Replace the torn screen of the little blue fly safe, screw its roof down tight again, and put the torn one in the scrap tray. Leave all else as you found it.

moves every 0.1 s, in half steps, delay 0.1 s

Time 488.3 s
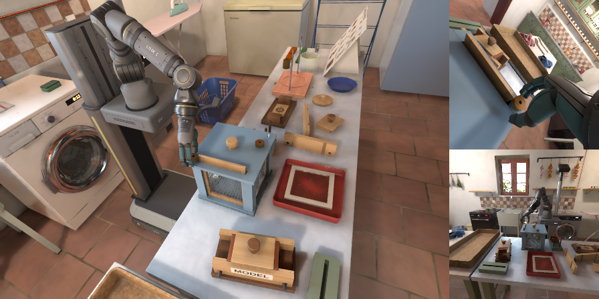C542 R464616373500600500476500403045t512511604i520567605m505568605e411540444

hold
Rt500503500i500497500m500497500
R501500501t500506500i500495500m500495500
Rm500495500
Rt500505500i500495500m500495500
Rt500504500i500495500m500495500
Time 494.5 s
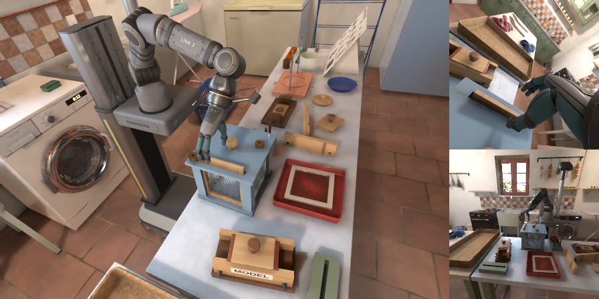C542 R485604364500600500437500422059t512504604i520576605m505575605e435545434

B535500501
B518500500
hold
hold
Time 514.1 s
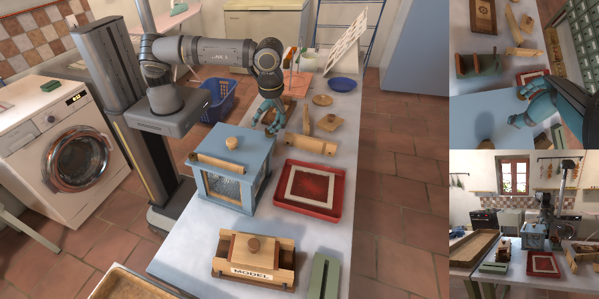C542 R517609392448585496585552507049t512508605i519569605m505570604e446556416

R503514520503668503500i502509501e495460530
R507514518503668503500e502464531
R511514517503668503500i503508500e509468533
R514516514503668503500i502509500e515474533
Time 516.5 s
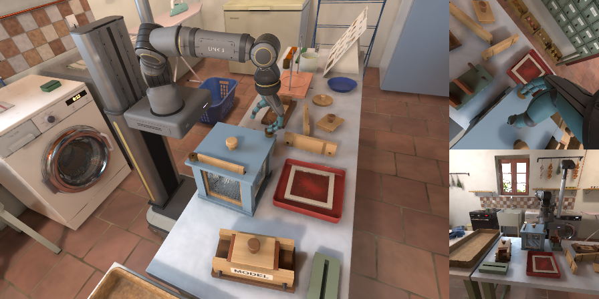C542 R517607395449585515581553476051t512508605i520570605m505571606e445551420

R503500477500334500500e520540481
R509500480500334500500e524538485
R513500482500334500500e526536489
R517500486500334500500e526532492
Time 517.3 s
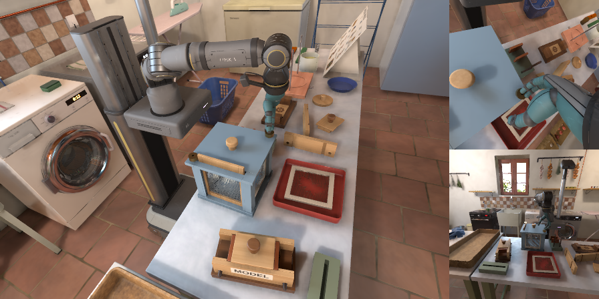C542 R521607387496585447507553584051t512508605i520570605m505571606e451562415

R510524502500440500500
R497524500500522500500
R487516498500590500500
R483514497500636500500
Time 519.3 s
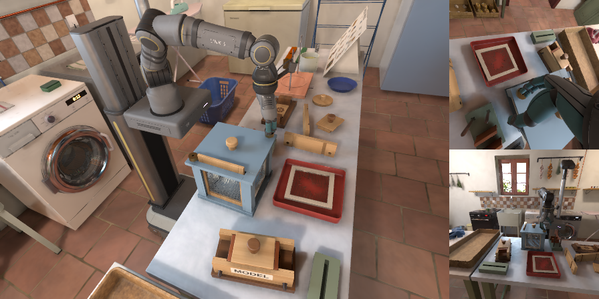C542 R522609398507586551490552415050t512508605i521570605m507571605e447545426

R520512492504662499500
R514500495504620499500m499503501
R510488496i501511500
R504486499503530500500m498503501
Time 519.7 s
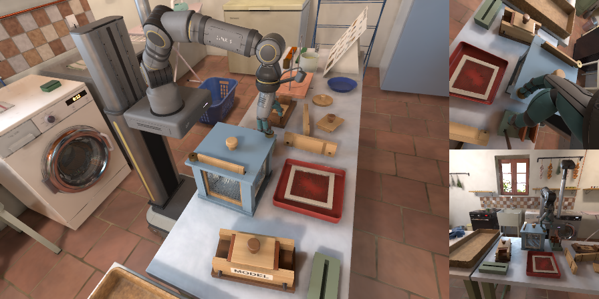C542 R526609396542585532433552447051t512508605i521572605m506571606e452545430

Rm499501500
Ri499503499m500499499
R500496500i499494500m500498499
Ri498491500
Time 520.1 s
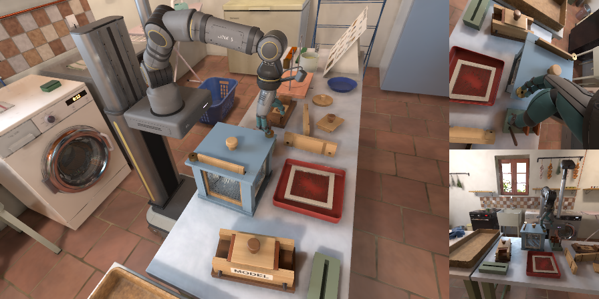C542 R527607396544585529429553453056t512508605i521580605m505572606e453545431

hold
R499500501500474500500
R494502506500428500500e483500488
R487502510500380500500e473500481
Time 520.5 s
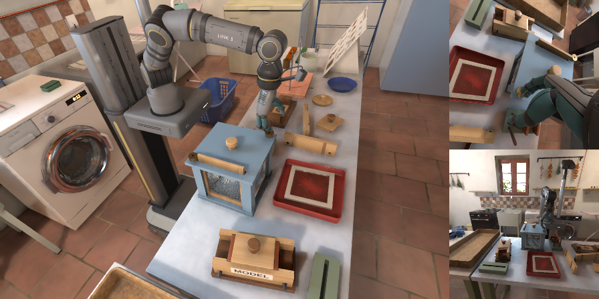C542 R526607396543585531432553449051t512508605i520572605m505571606e452544431

R481502510500350500500e469502477
R479500507500338500500e471506475
R477500502500336500500e475510474
R479500495500334500500e478516471
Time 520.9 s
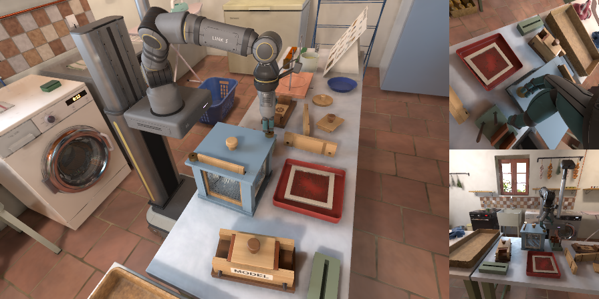C542 R523607399509585552486553416051t512508605i520571605m505571606e448545428

R479500493500334500500e482522467
R482500487500334500500e488530464
R483500483500334500500e493534465
R488500481500334500500e501538466
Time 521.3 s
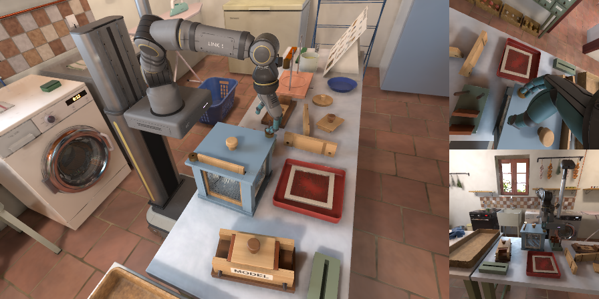C542 R518607397465585540556553436051t512508605i520571605m505571606e445548423

R492500480500334500500e506540469
R496500479500334500500e512542472
R500500477499334501500e517542478
R506500477499334501500e523540483
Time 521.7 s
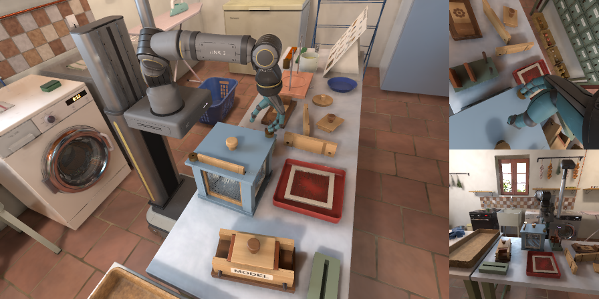C542 R516607393447585498585553504051t512508605i520571605m505571606e446554418

R512500480500334500500e524538488
R516500485500334500500e526534492
R519500488500334500500e524530493
R520500492500334500500e521524496
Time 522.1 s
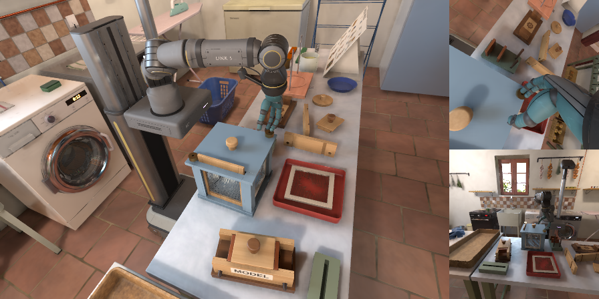C542 R519607388468585458551553568051t512508605i520571605m505571606e449560415

R521500496500334500500e517518497
R518506499500360500500e511516497
R513520502499406501500
R503524500500480500500
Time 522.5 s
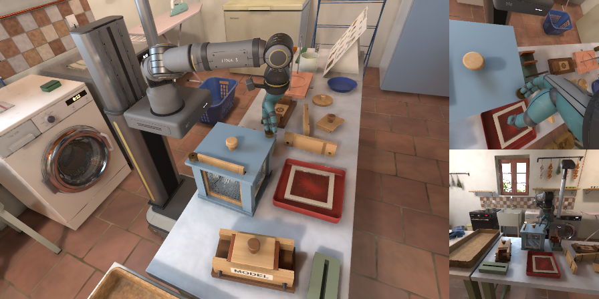C542 R523608387511585448484553583051t512508605i520571605m505571606e452563415

R493520498500558500500
R486514497500616500500i500500501
R482512498500650500500i501502501e484488498
R480512500499664501500i501504501e477484500
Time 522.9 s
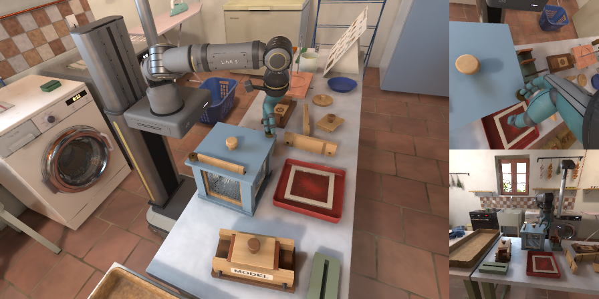C542 R522609388498585448504552585047t512508605i519567605m505568605e452563415

R479512504499668501500i501506501m501503501e473478501
R482510507499670501500m501504501e474472505
R483512511499670501500i502508500m501505501
R486512514501670501500i502509500
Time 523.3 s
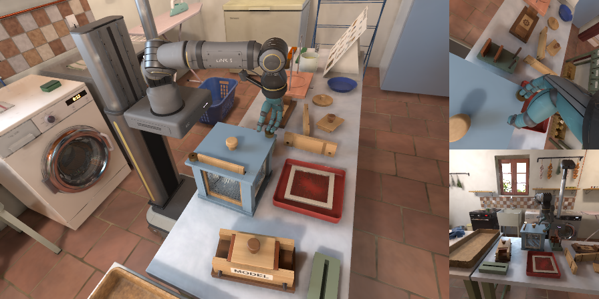C542 R518609390458585468568552551047t512508605i519566606m505569605e449560415

R490512518501668501500i503510500
R494512520503668503500i503510500m501504501e484460524
R498512521503668503500i503510500e490460527
R504514521503670503500e497464528
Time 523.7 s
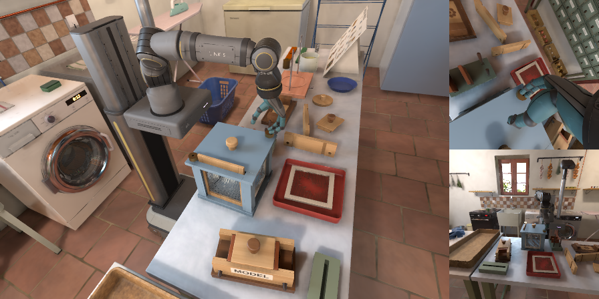C542 R517609394450586513583551479049t512508605i519568605m506571605e445553418

R510514519503670503500i503510500e505466531
R514514517503670503500e512472533
R518514513504668501500m500502502e518478530
R520514509504668501500i503510499e522484529
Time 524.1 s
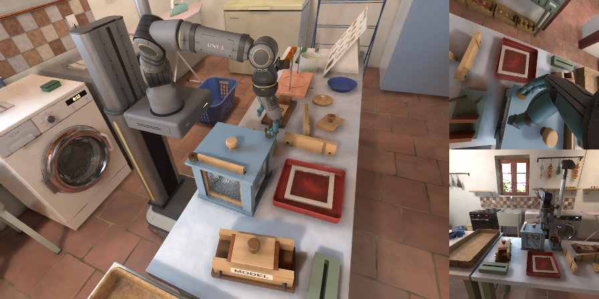C542 R520609397479586547536551422050t512508605i520569605m506572605e445548423

R521514505504668501500m499501502e528490526
R521516499504670501500i502510499e532496522
R520514495506670500500e534502518
R517506492504642499500e528504512
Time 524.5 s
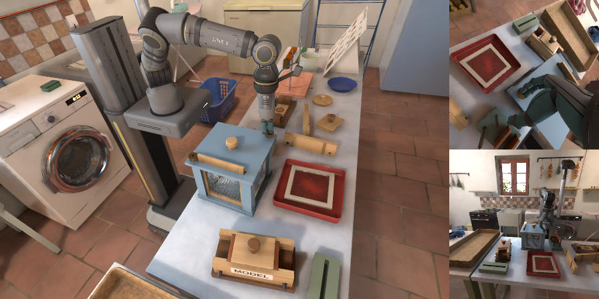C542 R524609397524586546463552423050t512508605i521570605m506570606e449545428

R511492495504594499500m499503501
R504486501503522500500
R494488506503446500500m499502500
R487492507503388500500i500505500m500500499
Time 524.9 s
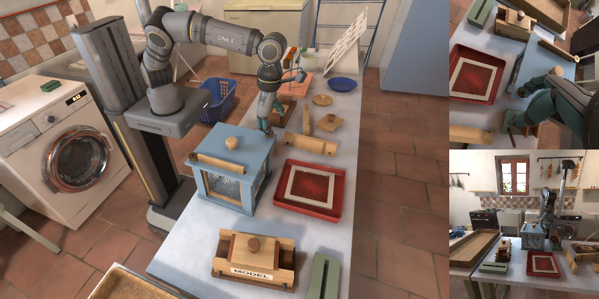C542 R527608397542585532433553448054t512508605i522577605m505572607e452545430

R483498508500354500500i498496501m500498499e472500483
R480500505500340500500i498492501e471506475
R477500502500334500500e472510471
R477498497500334500500i499495500e476516470
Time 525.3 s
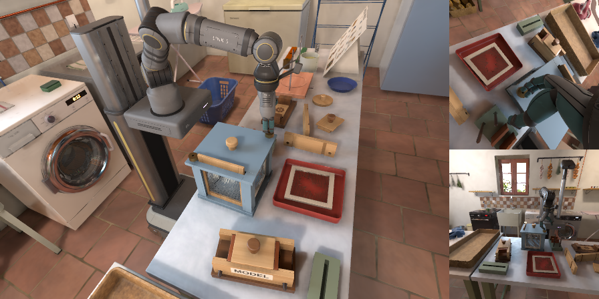C542 R523608398509585552485553416052t512508605i520574606m505571606e449545428

R479500493500334500500i500498500e482522467
R482500487500334500500e486528466
R485500484500334500500e493534465
R488500481500334500500e499538467
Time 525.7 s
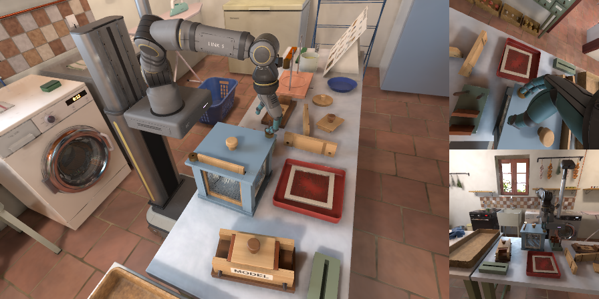C542 R518607397465585540556553436051t512508605i520571606m505571606e445548423

R492500480500334500500e506542469
R496500479500334500500e512542472
R500500477500334500500e516542476
R506500477500334500500e522540482
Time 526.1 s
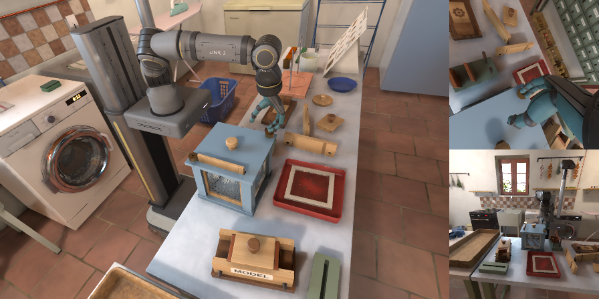C542 R516607393447585498585553503051t512508605i520571606m505571606e446554418

R512500480499334501500e526538486
R514500483499332501500
R519500488499332501500
R520500492500334500500
